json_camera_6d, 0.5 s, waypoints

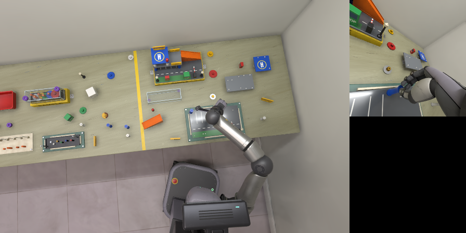R 227 -50 1255, 1 17 99, 62 -77 13, 4, tips 13 32 103, 20 49 105, 5 49 104, -8 34 55. Base. Camera 1319, 0 -16 -99
{"arm": {"position": [0.227, -0.050, 1.255], "rotation": [-0.784, -0.612, 0.109, 0.621, -0.773, 0.128], "gripper": 0.004, "thumb": [0.013, 0.032, 0.103], "index": [0.020, 0.049, 0.105], "middle": [0.005, 0.049, 0.104], "ring": [-0.008, 0.034, 0.055]}, "base": [0.000, 0.000, 0.000]}

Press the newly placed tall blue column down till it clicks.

{"arm": {"position": [0.227, -0.048, 1.266], "rotation": [-0.784, -0.612, 0.109, 0.621, -0.773, 0.128], "gripper": 0.000, "thumb": [0.013, 0.032, 0.104], "index": [0.020, 0.047, 0.105], "middle": [0.005, 0.047, 0.105], "ring": [-0.008, 0.035, 0.056]}, "base": [0.000, 0.000, 0.000]}
